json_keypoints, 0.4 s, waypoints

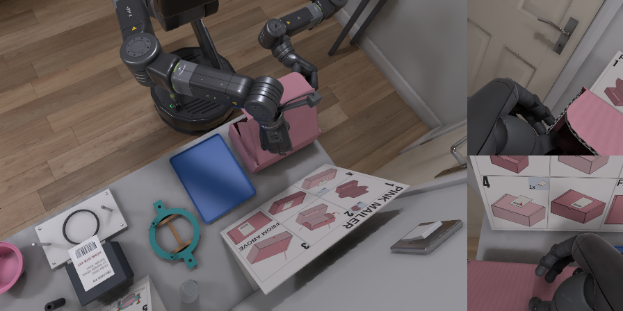R 676 -41 156, -25 53 -81, 86 -27 -44, 26, tips 15 26 125, 24 67 125, 6 67 125, -10 41 66, -22 39 60. L 592 99 127, 81 -46 -37, -54 -83 -15, 6, tips 18 -38 125, 21 -61 127, 4 -56 126, -12 -52 121, -27 -53 109. Base. Camera 822 -371 851, -22 23 -95, 50 86 9
{"right": {"points": [706.3, -104.1, 252.9, 656.8, -34.4, 165.6, 696.1, -46.7, 145.6], "thumb": [15.1, 26.3, 124.6], "index": [24.1, 67.0, 125.3], "middle": [6.1, 67.1, 125.0], "ring": [-10.0, 40.6, 66.3], "little": [-21.6, 38.9, 59.7]}, "left": {"points": [494.5, 154.3, 171.1, 584.6, 88.5, 125.0, 598.5, 109.9, 128.9], "thumb": [18.2, -37.7, 124.6], "index": [21.2, -61.1, 126.9], "middle": [3.7, -56.0, 125.6], "ring": [-12.2, -51.7, 121.3], "little": [-27.0, -53.1, 109.2]}, "base": [0.0, 0.0, 0.000]}

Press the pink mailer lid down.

{"right": {"points": [704.7, -104.7, 253.2, 655.7, -34.6, 165.9, 694.8, -47.2, 145.8], "thumb": [14.4, 26.0, 123.8], "middle": [5.7, 67.2, 124.6], "ring": [-10.0, 40.9, 65.5], "little": [-21.4, 38.9, 59.8]}, "left": {"points": [470.5, 166.7, 183.2, 554.8, 92.1, 135.5, 580.3, 131.1, 142.7], "thumb": [16.1, -25.9, 124.6], "index": [21.2, -68.8, 125.9], "middle": [3.7, -67.0, 125.6], "ring": [-12.2, -67.4, 121.2], "little": [-26.9, -67.6, 109.2]}, "base": [0.1, -0.2, 0.000]}
